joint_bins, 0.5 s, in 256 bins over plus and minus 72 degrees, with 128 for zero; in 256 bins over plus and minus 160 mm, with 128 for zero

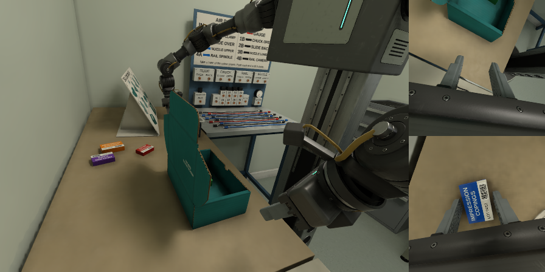R joints 55 63 -100 57 -56 18 -43, 353 -609 16, -16 19 -97, 77 64 0, 53. L joints 78 58 -111 107 -37 11 58, 439 268 157, -1 -57 -82, -97 -19 14, 45. Torso joints 930. Base. Camera 690 432 394, -43 -80 -41, -90 43 10

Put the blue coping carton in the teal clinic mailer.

131 132 129 134 125 126 129 83 128 128 128 128 128 128 128 104 128 128 128 128
